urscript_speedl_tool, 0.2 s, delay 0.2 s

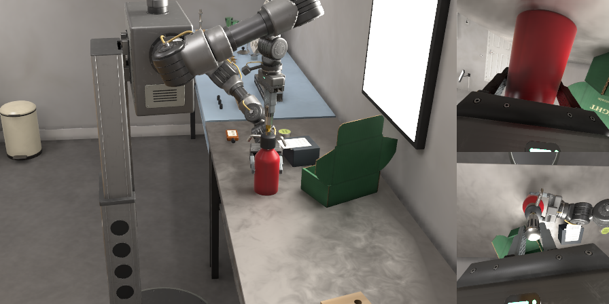R 145 706 1812, 0 100 0, -36 0 93, 28. L 145 938 1805, 1 26 -97, 100 0 1, 85. Base. Camera 1026, 0 43 90, 100 -1 0

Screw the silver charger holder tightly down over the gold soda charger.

speedl(in_tool([-0.002, -0.002, 0.040, 0.00, 0.00, 0.00]), a=5) # right
rq_move(226) # right
speedl(in_tool([0.000, 0.000, 0.000, 0.00, 0.00, 0.00]), a=5) # left
rq_move(90) # left
set_base([0.000, 0.000, 0.00])
